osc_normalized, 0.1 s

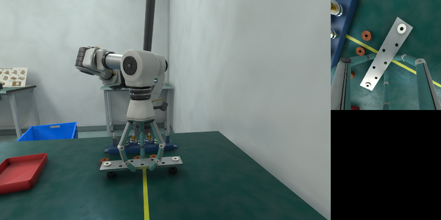R 818 -229 41, -1 0 -100, 97 -25 -1, 53, tips 0 -40 199, 24 16 199, -25 16 198. Base. Camera 1295 -349 329, -90 37 -24, 38 93 0

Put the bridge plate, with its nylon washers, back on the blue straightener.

[-0.071, 0.017, 0.083, 0.000, 0.000, 0.000, 0.57, 0.000, 0.000, 0.000, 0.009, -0.005, 0.000, 0.000, 0.000, 0.000, 0.000, 0.000, 0.000]
